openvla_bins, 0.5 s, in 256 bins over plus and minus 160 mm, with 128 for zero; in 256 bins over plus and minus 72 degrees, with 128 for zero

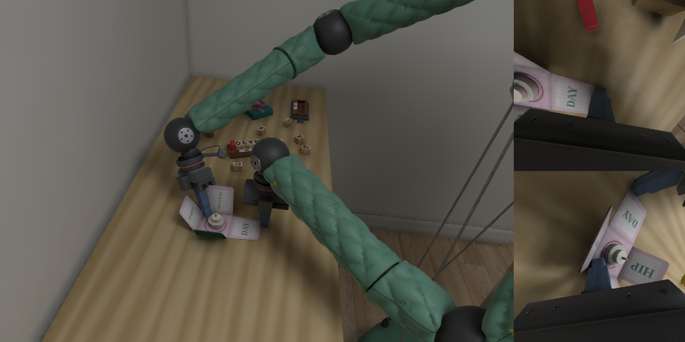R -130 106 978, 26 93 24, 56 6 -83, 0. L 20 131 965, -5 78 63, 99 11 -6, 0. Base. Camera 717, 5 -78 -63

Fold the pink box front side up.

128 128 128 128 128 128 0 126 118 120 128 128 128 1 128 128 128
